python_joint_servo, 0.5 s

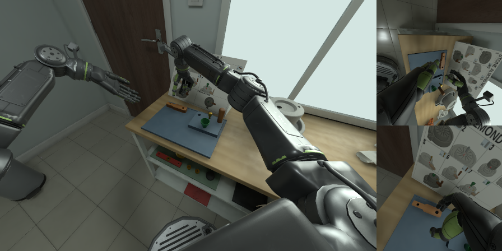R joints 90 21 -69 51 63 -96 85, 657 -188 135, -8 41 -91, 54 -75 -38, 50, tips 15 14 124, 24 79 125, 6 79 125, -10 40 66, -22 39 60. L joints 88 21 -63 55 117 -73 109, 621 -8 262, -9 -100 4, -26 7 96, 30, tips 56 -104 75, 27 -144 97, 4 -154 102, -18 -145 97, -40 -124 85. Torso joints 256. Base. Camera 100 -29 477, 66 -25 -71, -36 -93 0
right.servo_j([1.576, 0.364, -1.206, 0.897, 1.094, -1.678, 1.492])
right.gripper.move(0.050)
right.move_thumb(0.015, 0.014, 0.124)
right.move_index(0.024, 0.079, 0.125)
right.move_middle(0.006, 0.079, 0.125)
right.move_ring(-0.010, 0.040, 0.066)
right.move_little(-0.022, 0.039, 0.060)
left.servo_j([1.529, 0.368, -1.106, 0.954, 2.051, -1.279, 1.898])
left.gripper.move(0.030)
left.move_thumb(0.056, -0.104, 0.075)
left.move_index(0.027, -0.144, 0.097)
left.move_middle(0.004, -0.154, 0.102)
left.move_ring(-0.018, -0.145, 0.097)
left.move_little(-0.040, -0.124, 0.085)
torso.move(0.256)
base.move(0.000, 0.000, 0.000)

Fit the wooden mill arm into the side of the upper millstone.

right.servo_j([1.549, 0.328, -1.404, 0.995, 0.908, -1.594, 1.537])
right.move_middle(0.006, 0.080, 0.125)
right.move_ring(-0.010, 0.041, 0.066)
right.move_little(-0.022, 0.039, 0.059)
left.move_thumb(0.056, -0.104, 0.074)
left.move_index(0.026, -0.143, 0.097)
left.move_little(-0.040, -0.124, 0.084)
